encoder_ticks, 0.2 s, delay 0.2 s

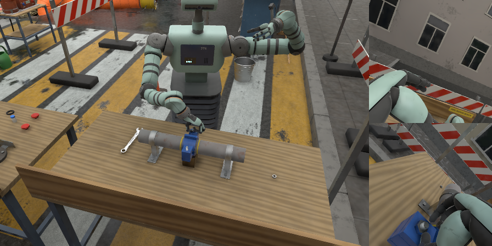R joints 61 16 -23 73 92 -102 -3, 566 -9 942, -1 0 -100, 25 97 0, 11, tips 13 22 91, 14 55 92, 5 37 62. L joints 20 90 35 122 132 -56 94, 380 227 1349, 10 -95 -28, -99 -8 -9, 81, tips 13 10 103, 18 -89 104, 3 -89 105. Torso joints 252. Base. Camera 1538 -36 1760, -79 -2 -61, -3 100 0
2746,2227,1790,2877,3094,888,2017,11,13,22,91,14,55,92,5,37,62,2280,3073,2447,3441,3547,1406,3115,81,13,10,103,18,-89,104,3,-89,105,252,0,0,2048

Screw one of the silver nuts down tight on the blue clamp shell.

2727,2238,1792,2914,3102,877,2034,14,15,21,90,14,58,92,5,37,62,2279,3072,2447,3440,3548,1406,3114,81,13,10,103,18,-89,104,3,-89,105,252,0,0,2049
